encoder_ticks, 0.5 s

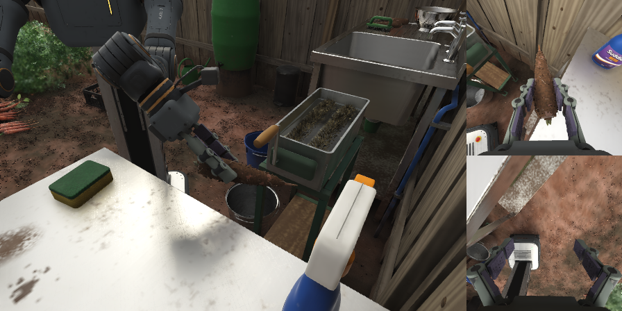R joints 45 4 64 3 -109 -2, 619 -251 872, 0 0 -100, 0 -100 0, 106. L joints 50 -6 64 -45 -95 -108, 688 311 985, 27 63 -72, 96 -24 15, 35. Torso joints 691. Camera 1052 259 1280, -79 14 -60, 16 99 1
2562,2096,2775,2085,807,2026,106,2619,1978,2779,1538,971,817,35,691

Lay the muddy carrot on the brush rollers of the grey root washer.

2562,2096,2777,2084,807,2026,106,2537,2202,2860,1681,925,912,26,691
